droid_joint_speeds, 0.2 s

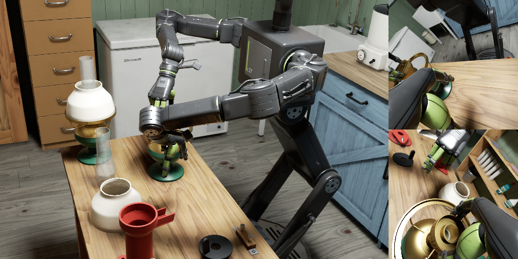R joints 93 42 -98 121 -112 54 -138, 424 -48 239, -5 2 -100, 70 71 -2, 66, tips 14 5 125, 24 86 125, 6 86 125, -10 43 56, -22 41 51. L joints 96 34 -113 67 -42 88 65, 481 198 198, 0 0 -100, 76 65 0, 96, tips 15 12 123, 24 -104 125, 7 -106 126, -10 -40 66, -21 -39 60. Torso joints 457. Base. Camera 879 1259 939, -35 -81 -48, -92 38 4

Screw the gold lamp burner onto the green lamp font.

[-0.11, -0.01, -0.04, -0.02, -0.15, -0.06, 0.03, 0.47, 0.000, 0.000, 0.000, 0.000, 0.000, 0.000, 0.000, 0.000, 0.000, 0.000, 0.000, 0.000, 0.000, 0.000, 0.000, 0.00, 0.00, 0.00, 0.00, 0.00, 0.00, 0.00, 0.00, 0.000, 0.000, 0.000, 0.000, 0.000, 0.000, 0.000, 0.000, 0.000, 0.000, 0.000, 0.000, 0.000, 0.000, 0.000, 0.000, 0.000, 0.000, 0.00]
